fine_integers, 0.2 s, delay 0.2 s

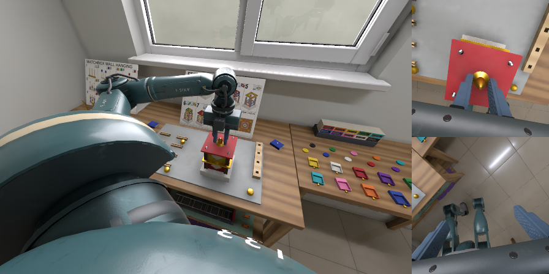R 361 -208 382, 0 0 -100, 0 -100 0, 110. L 378 315 172, 1 -1 -100, 50 -86 1, 26. Base. Head 48 42. Camera 85 63 530, 49 56 -67, 75 -66 0
36096,-20797,38210,-31412,0,1,11000,37820,31455,17168,30219,8176,155,2603,0,0,0,8449,7316

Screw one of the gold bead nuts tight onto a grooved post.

36093,-20803,38230,-31413,0,1,11000,37825,31439,18574,30198,8170,162,2971,-2,-4,-2,8445,7317
